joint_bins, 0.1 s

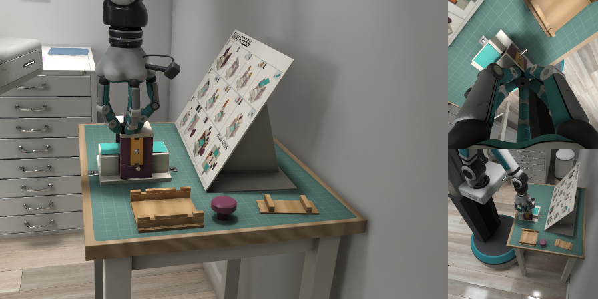R joints -1 7 139 0 34 167, 398 7 121, 0 0 -100, -97 -24 0, 22, tips 0 -20 146, 17 -6 147, 10 15 147, -10 16 147, -19 -6 147. Torso joints 654. Base. Camera 594 -854 411, -1 94 -35, 100 3 7

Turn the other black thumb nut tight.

128 128 128 128 129 102 35 128 127 128 129 127 128 128 128 128 127 128 128 127 128 128 128 128 128 128
